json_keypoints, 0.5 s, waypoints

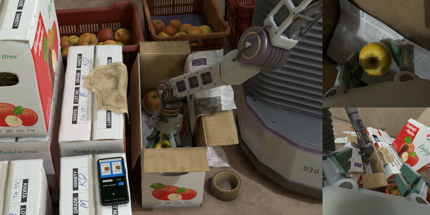R 503 -95 518, 3 94 -34, 99 2 13, 112. L 474 322 86, -2 31 -95, 95 -29 -11, 79. Camera 60 1478 1427, 25 -69 -68, -93 -36 1
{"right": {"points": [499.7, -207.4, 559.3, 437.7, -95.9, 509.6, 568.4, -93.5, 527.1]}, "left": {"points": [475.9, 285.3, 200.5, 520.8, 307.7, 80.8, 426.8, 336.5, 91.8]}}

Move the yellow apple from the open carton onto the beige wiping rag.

{"right": {"points": [499.0, -206.9, 559.2, 437.2, -95.4, 509.3, 567.9, -93.1, 526.8]}, "left": {"points": [474.9, 285.1, 199.9, 511.5, 310.5, 81.5, 435.1, 333.3, 89.9]}}
